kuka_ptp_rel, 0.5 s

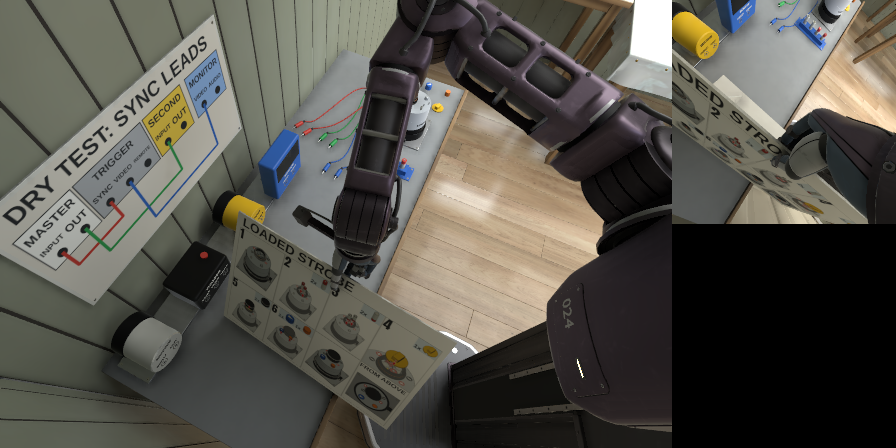R joints 106 39 -125 124 -92 65 18, 401 -102 1062, 25 52 -82, -37 -73 -57, 0, tips 12 31 103, 19 41 103, 5 41 103, -8 36 47, -18 35 43. Torso joints 820. Base. Camera 410 116 1644, 1 -49 -87, -99 -10 5

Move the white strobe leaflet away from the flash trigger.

PTP_REL {A1 -0.67, A2 -2.78, A3 0.94, A4 3.04, A5 -1.05, A6 -0.36, A7 26.58}
